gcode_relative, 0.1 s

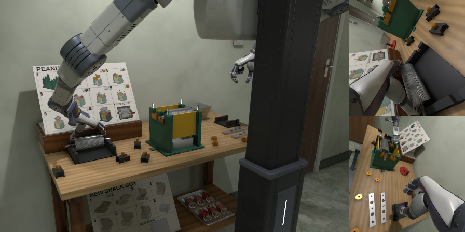R 406 -389 1048, 0 0 -100, 58 82 1, 39, tips 15 20 124, 23 73 125, 6 73 125, -10 41 66, -22 39 59. L 551 342 836, 37 0 -93, 1 100 0, 96, tips 14 20 119, 21 -115 118, 4 -113 123, -12 -108 121, -28 -100 105. Base. Camera -586 644 1261, 81 -52 -28, -54 -84 1

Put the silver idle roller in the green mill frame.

T2 M100 (thumb) 0.8 -3.8 0.9
T2 M100 (index) 0.0 2.9 0.9
T2 M100 (middle) -0.1 4.9 2.6
T2 M100 (ring) 0.0 -4.3 -0.2
T2 M100 (little) 0.1 -8.8 -4.4
